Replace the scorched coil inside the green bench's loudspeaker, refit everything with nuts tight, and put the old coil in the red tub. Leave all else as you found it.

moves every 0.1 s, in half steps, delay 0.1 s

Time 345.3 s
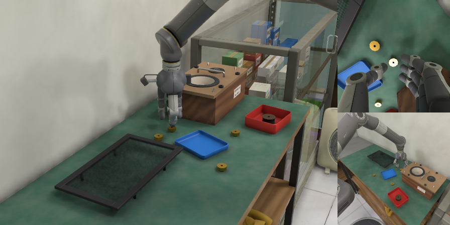C524 R501656591500600503490497599033t500471675i530527678m500527678r470527678e560527537

R500512500500506500500
R500532500503520501500
R500542500503522501500
R502536499500512500500
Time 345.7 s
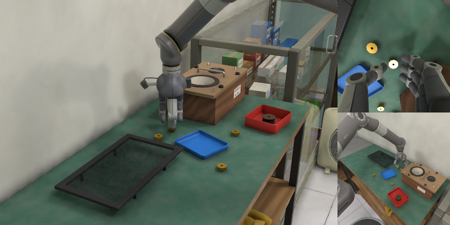C524 R501661591500600504499496600033t500471675i530527678m500527678r470527678e559529536

R501520502
R501508502
hold
Rt500500501
hold
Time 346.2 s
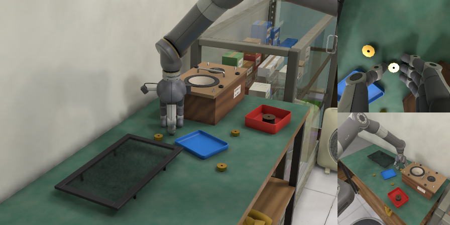C524 R501664591500600504503496600033t500471675i530527678m500527678r470527678e558533537

Rt500507501i500495500m500495500r500495500
Rt500509500
Rt500505500i500495500m500495500r500495500
Rt500501500i500495500m500499500r500495500
Ri500495500r500495500
